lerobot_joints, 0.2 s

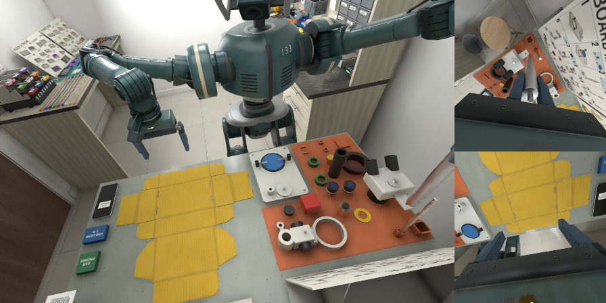R joints 1 109 15 123 -65 92 -144, 320 -358 246, 0 0 -100, 0 -100 0, 110. L joints 119 30 -107 60 -68 101 71, 565 247 312, 1 0 -100, 69 -73 0, 24. Torso joints 403. Base. Camera 775 -187 667, -69 0 -73, 15 98 -14
{"right_j1.pos": 0.9, "right_j2.pos": 109.1, "right_j3.pos": 15.3, "right_j4.pos": 123.2, "right_j5.pos": -65.2, "right_j6.pos": 92.5, "right_j7.pos": -143.8, "right_grip.pos": 100, "left_j1.pos": 119.2, "left_j2.pos": 30.0, "left_j3.pos": -107.4, "left_j4.pos": 59.7, "left_j5.pos": -67.8, "left_j6.pos": 100.5, "left_j7.pos": 71.3, "left_grip.pos": 22, "t1.pos": 402.8, "forward.pos": 0.0, "left.pos": 0.0, "turn_left.pos": 0.0}

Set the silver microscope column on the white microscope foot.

{"right_j1.pos": 1.0, "right_j2.pos": 109.0, "right_j3.pos": 15.3, "right_j4.pos": 123.2, "right_j5.pos": -65.2, "right_j6.pos": 92.5, "right_j7.pos": -143.8, "right_grip.pos": 100, "left_j1.pos": 121.9, "left_j2.pos": 29.7, "left_j3.pos": -107.4, "left_j4.pos": 70.9, "left_j5.pos": -63.9, "left_j6.pos": 98.4, "left_j7.pos": 87.7, "left_grip.pos": 0, "t1.pos": 402.8, "forward.pos": 0.0, "left.pos": 0.0, "turn_left.pos": 0.0}
